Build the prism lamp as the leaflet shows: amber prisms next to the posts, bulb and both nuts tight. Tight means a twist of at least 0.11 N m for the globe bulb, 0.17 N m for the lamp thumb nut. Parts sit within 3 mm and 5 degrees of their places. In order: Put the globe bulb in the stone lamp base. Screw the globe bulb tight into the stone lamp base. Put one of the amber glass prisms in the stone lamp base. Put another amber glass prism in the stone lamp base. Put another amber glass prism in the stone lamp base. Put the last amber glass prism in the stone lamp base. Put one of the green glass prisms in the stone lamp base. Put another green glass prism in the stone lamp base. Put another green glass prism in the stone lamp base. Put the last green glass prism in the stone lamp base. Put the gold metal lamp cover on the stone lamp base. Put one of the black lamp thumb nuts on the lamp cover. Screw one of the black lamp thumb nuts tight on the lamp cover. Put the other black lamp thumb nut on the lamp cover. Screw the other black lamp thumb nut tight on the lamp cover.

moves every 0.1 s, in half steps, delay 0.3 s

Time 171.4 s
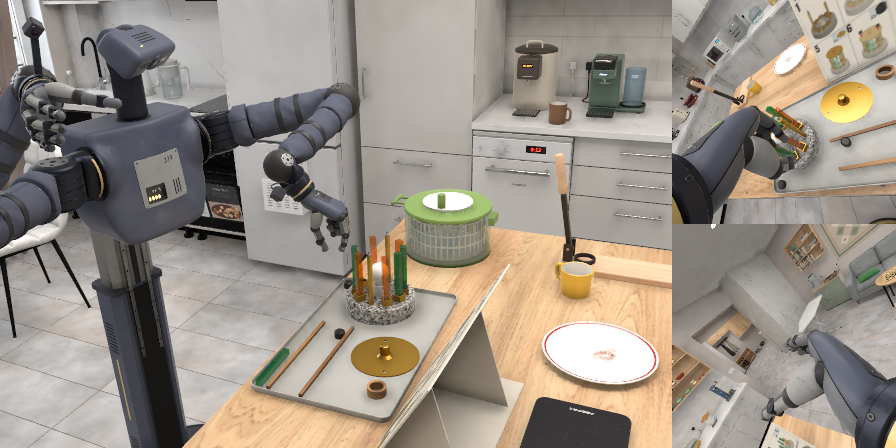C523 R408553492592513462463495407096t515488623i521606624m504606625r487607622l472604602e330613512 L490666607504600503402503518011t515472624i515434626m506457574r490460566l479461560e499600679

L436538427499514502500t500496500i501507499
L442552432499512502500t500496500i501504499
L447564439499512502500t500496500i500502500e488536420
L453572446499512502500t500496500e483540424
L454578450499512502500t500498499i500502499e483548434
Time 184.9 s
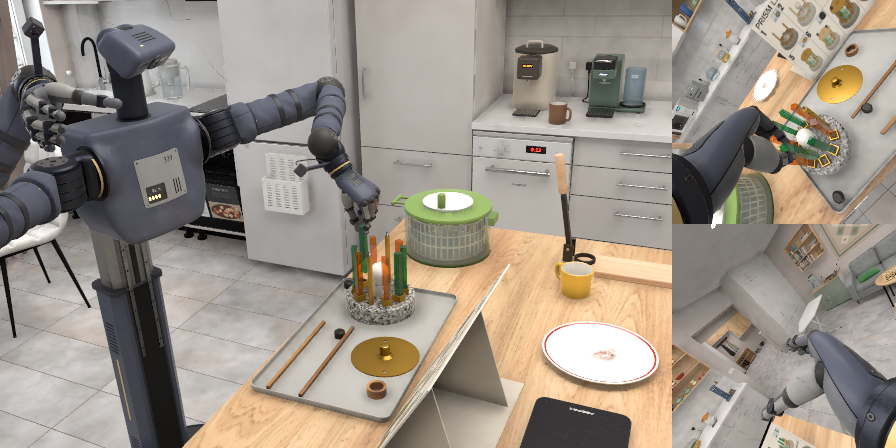C523 R408553491592513462463495407096t515488623i521606624m504606625r487607622l472604602e330613512 L507664625508599508427500569002t516465625i516441626m507455563r490457556l478458551e490603719

L500516500
L500514498
L500516500
L500518500
L500516500
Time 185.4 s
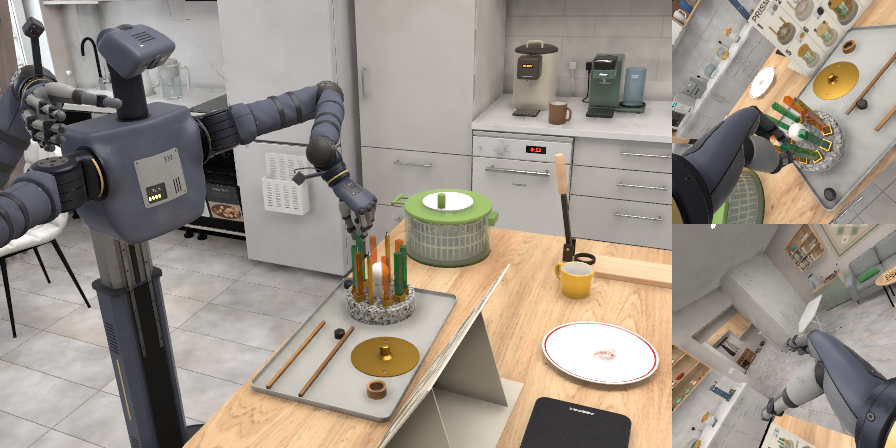C523 R408553492592513462463495407096t515488623i521606624m504606625r487607622l472604602e330613512 L505670627507600506427501568002t516465625i516441626m507455563r490457556l478458551e489606721

L500508500
hold
hold
L500502502t501493498i501508498
Lt500499500i500501500
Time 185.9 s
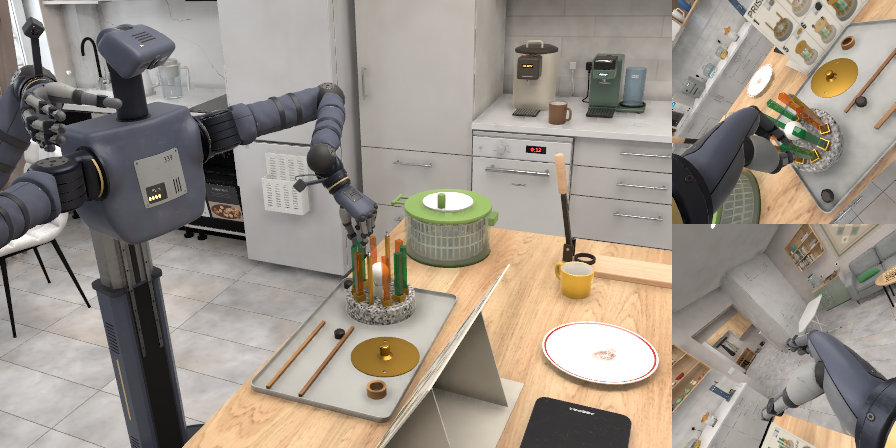C523 R408553492592513462463495407096t515488623i521606624m504606625r487607622l472604602e330613512 L505674627507600506427501568002t516465625i516441626m507455563r490457556l478458551e490607720

Lt500502500i500499500
Lt500503500i500498500
Lt500504499i499496499
Lt500507499i499493499m500500502r500501502l500501501
Lt499504499i499495499m500501506r500503503l500500503
Li500498500m500501504r500501505l500501503
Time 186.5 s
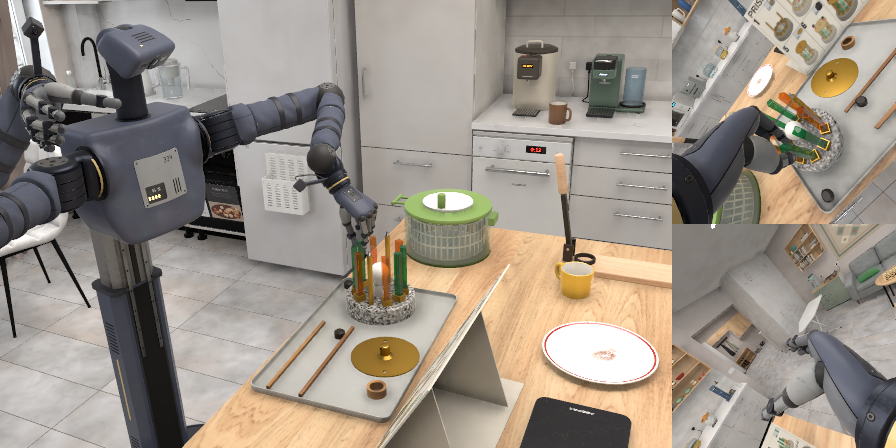C523 R408553492592513462463495407096t515488623i521606624m504606625r487607622l472604602e330613512 L505674627507600506427501568006t516468625i516439627m507455563r490457556l478458551e490607720

Lm500501507r500501503l501502506
Lt500499500r500499505
L500490498m500500505r500501505l500500503
L498472499r500501505l500500502
L498460500m499500502
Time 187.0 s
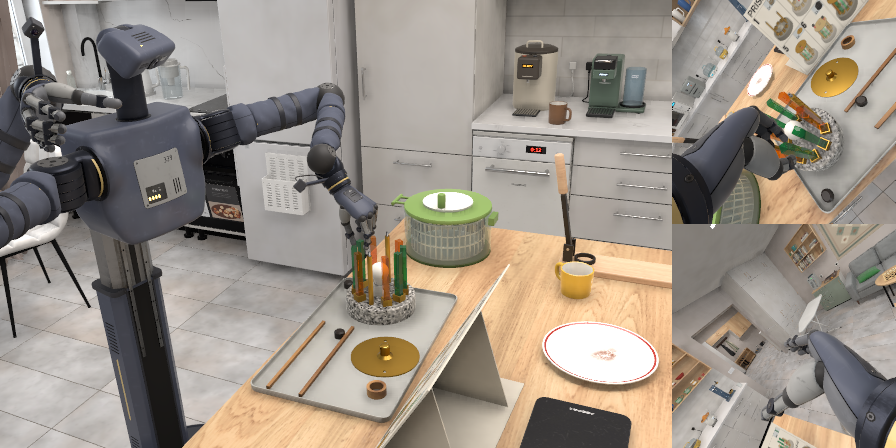C523 R408553492592513462463495407096t515488623i521606624m504606625r487607622l472604602e330613512 L505674627506600506427501568013t515472624i515433626m507456568r490459560l478460555e490608720

L500462502
L500474500
L500488500m500500501
hold
hold
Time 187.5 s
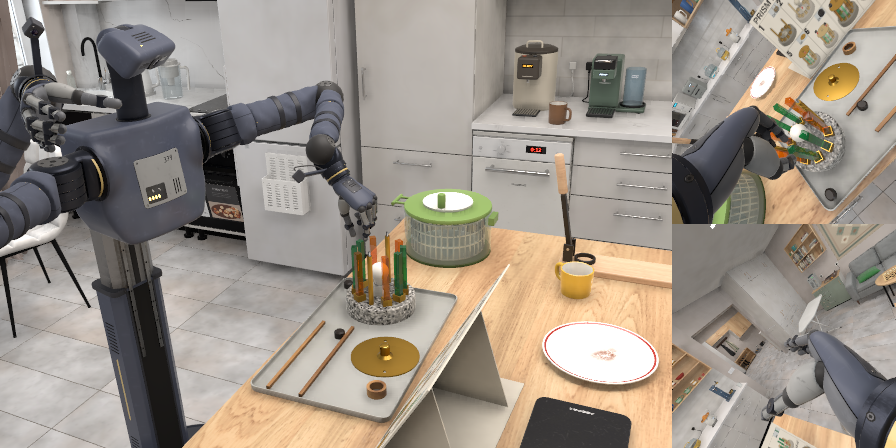C523 R408553492592513462463495407096t515488623i521606624m504606625r487607622l472604602e330613512 L505667627507600506427501568011t515472624i515434626m506456574r490460566l478461559e489606721

hold
Lt500501501i500499500
Lt499509502i500489502m500499509
Lt499524502i502476501m499486534
Lt500534499i506468499m499463547
Lt501531497i506473497m500442539
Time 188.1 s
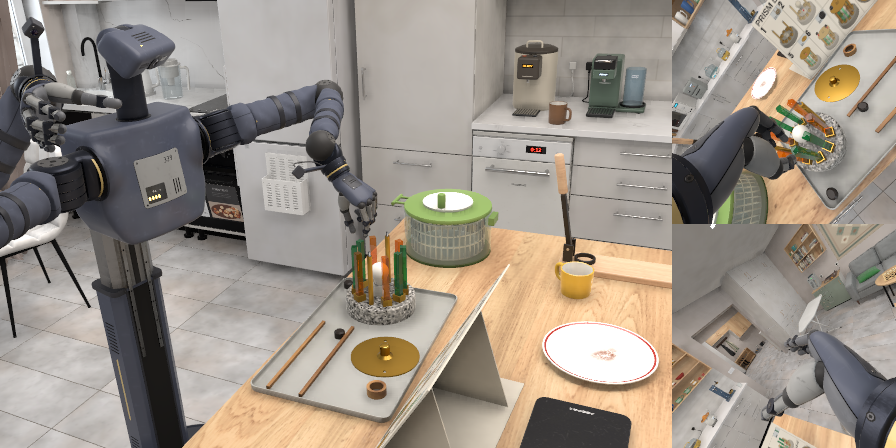C523 R408553492592513462463495407096t515488623i521606624m504606625r487607622l472604602e330613512 L505666627506600506427501568012t515473625i516433626m506457575r490460566l478461559e489606721

Li506484497m501457519
Lt500509498i504492498m501474502
Li502497499m501488499
hold
hold
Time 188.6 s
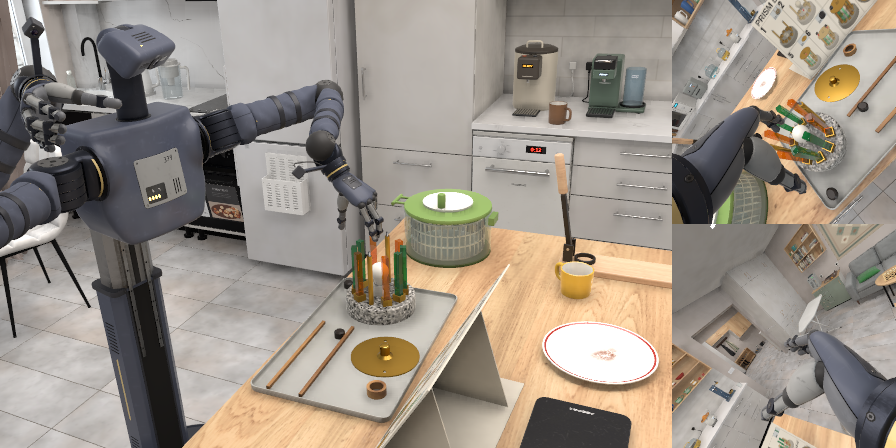C523 R408553492592513462463495407096t515488623i521606624m504606625r487607622l472604602e330613512 L505666627506600506427501568095t515510624i522397625m506403626r490460566l478461559e489606721

L504492483500498500500t500492501i500512501m500512500
L507484461t500488501i500516501e520474458
L509476438499500502500t500487501i500514501m500512500
L513470420499498502500t500487500i500512500m500512500
L514470408499498502500t500487500i500512500m500512500
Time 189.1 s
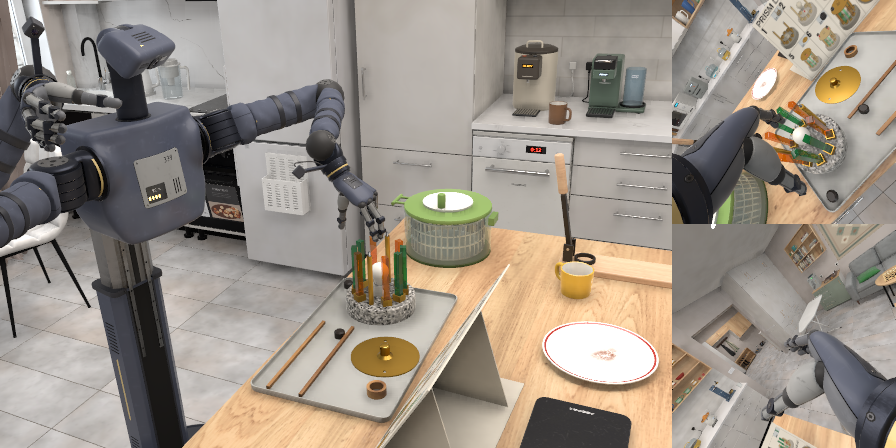C523 R408553492592513462463495407096t515488623i521606624m504606625r487607622l472604602e330613512 L506665625506600506426501567092t515508624i524401625m506401625r490460566l478461559e490605720

L515478403t500487500i500511500m500512500
L515500403497498503500t500488500i500511500m500512500e519482402
L515522405t500489500i500505500m500510500
L514548416496498501500t500497500i500505500m500505500
L512568427496498501500t500498500m500503500
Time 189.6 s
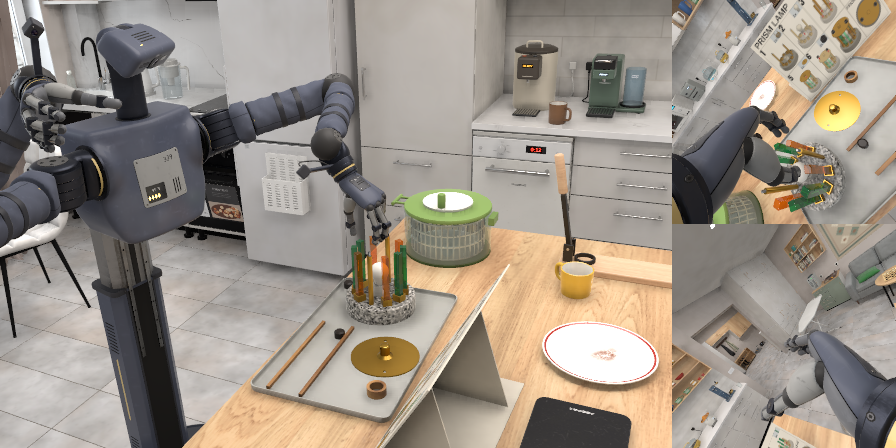C523 R408553491592513462462495407096t515488623i521606624m504606625r487607622l472604602e330612512 L509659602504600505425500567053t515488624i524421626m506419625r490460566l478461559e497597699

L511580437496498501500t500501500i500501500m500501500
L510584442496498501500t500495499i500503499m500503499r500500499e503542431
L511586444496498501500t500497500i500501500m500501500r499500500e499544432
L509584444496500501500t500496500i500502500m500501500e495546439
L508580449496500501500t500500501i500499501m500499501e492548444
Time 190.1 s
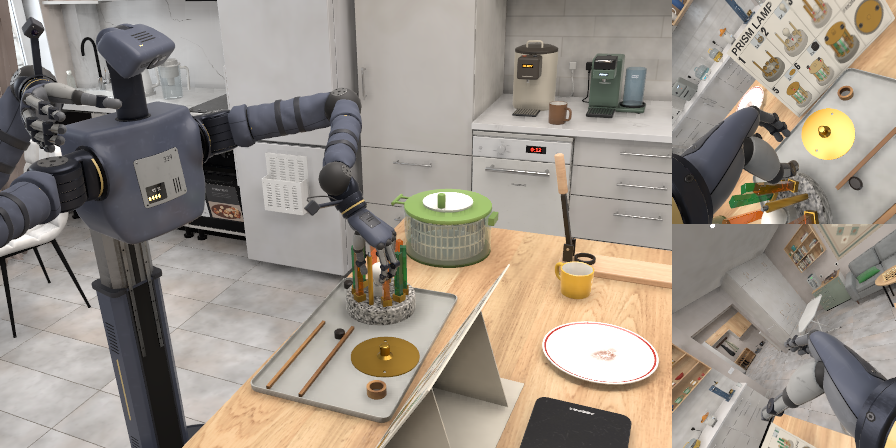C523 R408553491592513462463495407096t515488623i521606624m504606625r487607622l472604602e330612512 L512674581502600503424499565039t515481624i524427626m506427625r490460566l478461559e500602676

L509572454i500499500
L508552465498498500500t500501500r501500500
L505536478
L502516491
L500506500
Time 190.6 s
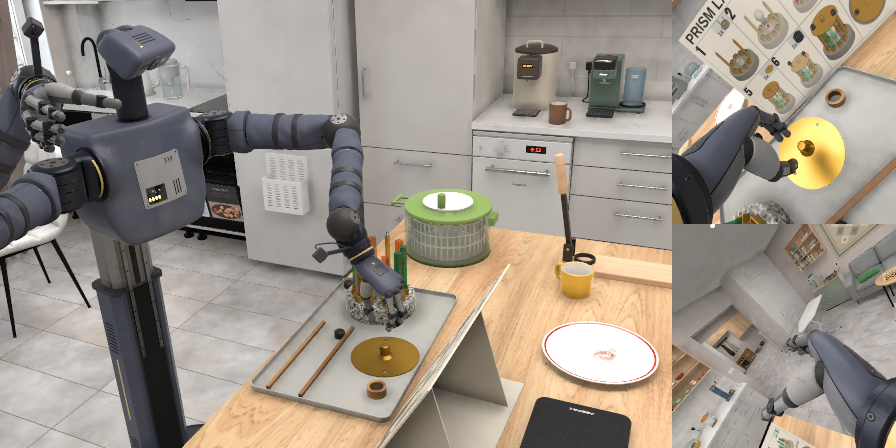C523 R408553491592513462463495407096t515488623i521606624m504606625r487607622l472604602e331613512 L514695567500600501424499564036t515479625i524428626m506428625r489460566l478461559e498614659

hold
hold
hold
L501518498
L503534495
L503538497
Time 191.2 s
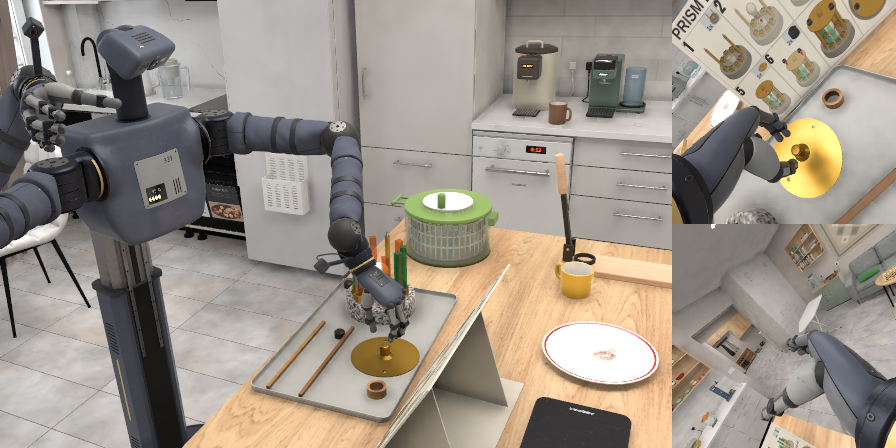C523 R408553492592513462463495407096t515488623i521606624m504606625r487607622l472604602e330613512 L515698565500600500423500564036t515479624i524428625m506428626r490460566l478461559e497618655

L502534500498500500500
L500530500
L500522500
L500512500e497498497
Le499498494
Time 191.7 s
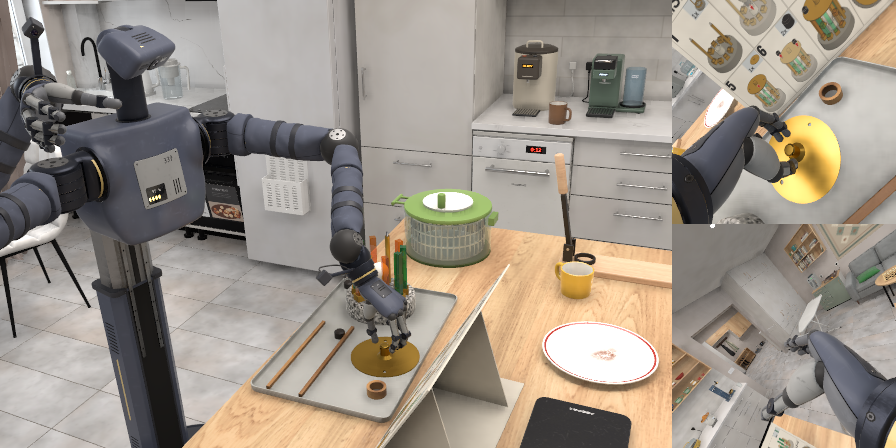C523 R408553491592513462463495407096t515488623i521606624m504606625r487607622l472604602e330613512 L515705564500600500423500564036t515479624i524428625m506428626r490460566l478461559e496622654

hold
hold
Lt500496500i500504500m500505500
Lt500495500i500505500
Lt500495500i500505500m500506500
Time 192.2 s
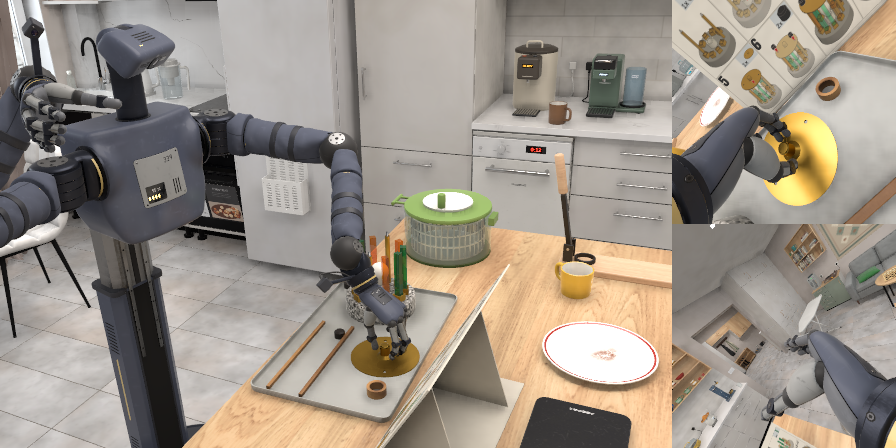C523 R408553491592513462463495407096t515488623i521606624m504606625r487607622l472604602e330613512 L515709564500600500423500564036t515479624i524428625m506428626r490460566l478461559e496624653

Lt500496500i500505500m500506500
Lt500496500i500505500m500506500
Lt500496500i500505500m500506500
Lt500496500i500505500m500506500
Lt500498500i500505500m500506500
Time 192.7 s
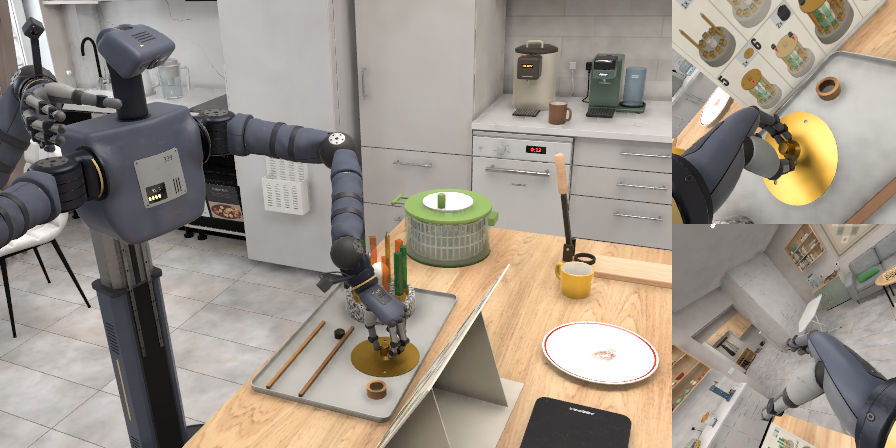C523 R408553491592513462463495407096t515488623i521606624m504606625r487607622l472604602e330613512 L515708564500600500423500564025t515474624i524433625m506434626r490460566l478461559e496624653

Lt500501500i500505500m500501499
Li500506500
Lt500494499i500502499m500504498
Lt501485496i499504498m500508497r500500498l501500499
L498496500t501481495i498505497m500510497r500500497l501500497
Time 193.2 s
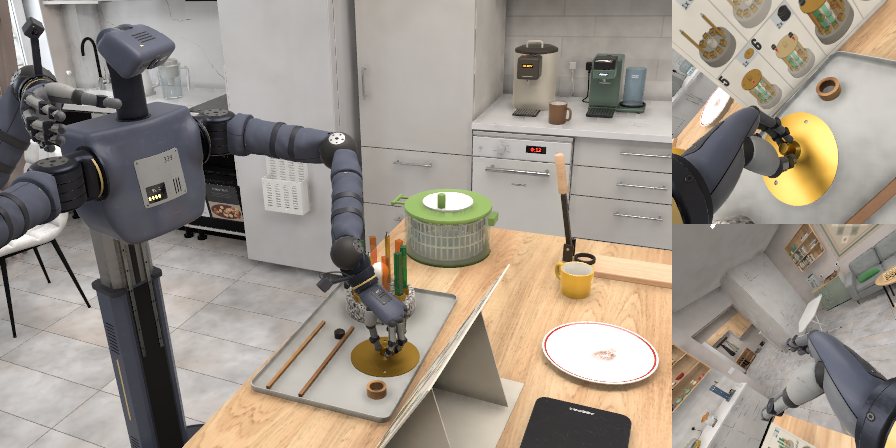C523 R408553491592513462463495407096t515488623i521606624m504606625r487607622l472604602e330613512 L515708564500600500423500564016t515472625i524440626m506440626r490460566l478461559e496624653

L498482500i498506498
L500462500t501484495r500500497
L501438504500502500500t501482494i499508497m499511495r500500497l500500498
L500420508500506500500t501480493i499510496m499512494l500500498e510450524
L500404515500510500500t501478493m499513494r500500497l500499498e510440532
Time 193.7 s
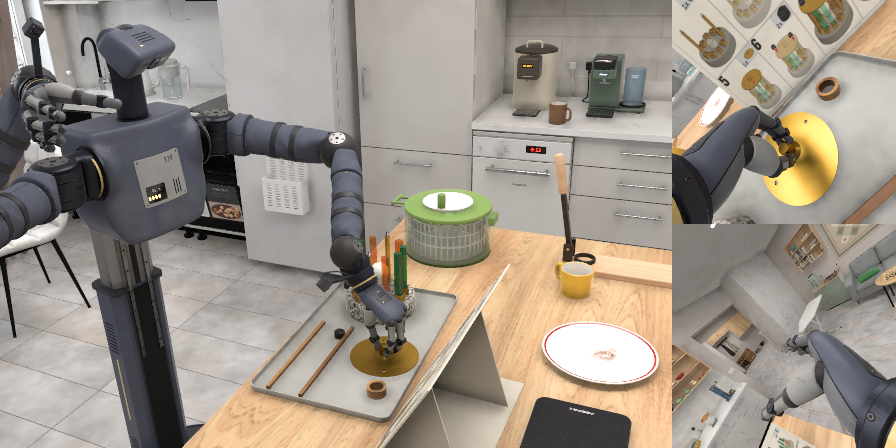C523 R408553491592513462463495407096t515488623i521606624m504606625r487607622l472604602e330613512 L515707564500600500423500564014t516470625i523441625m507441626r491460563l479461557e496623653

L501398518500512500500l500499498e509440537
L501394520500512500500r499500497l500499498e506440542
L500396523500512500500t502478492m498513494r499499498l500499498e504446540
L499398529500514500500e503452551
L501406543500514500500e501456562
